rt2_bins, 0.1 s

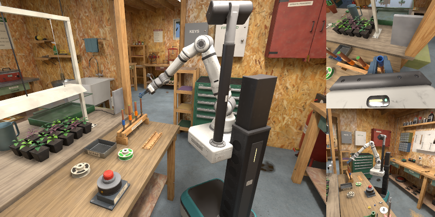R 501 428 1038, 32 76 -57, 92 -39 0, 17. Base. Camera -722 744 1401, 87 -36 -35, -38 -92 -1

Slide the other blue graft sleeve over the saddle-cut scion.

0 128 128 126 128 128 128 255 128 128 128
